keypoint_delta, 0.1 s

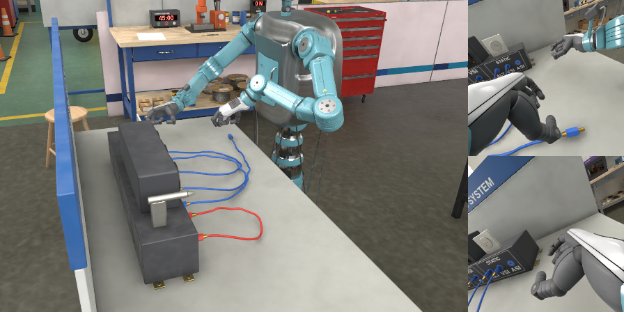R -268 634 1550, 11 31 -94, -99 0 -12, 25, tips 16 19 106, 16 74 107, 7 44 74. L -22 637 1560, -16 92 36, 90 -1 44, 24, tips 16 -20 107, 16 -75 108, 6 -44 74. Base. Camera 710, 1 44 90, 100 -2 0

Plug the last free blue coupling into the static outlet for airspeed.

R500500500505500500496500499t500500500i500501500m500500500 L508515521510501496514501511t500501500i500500500m500500500 B500500500
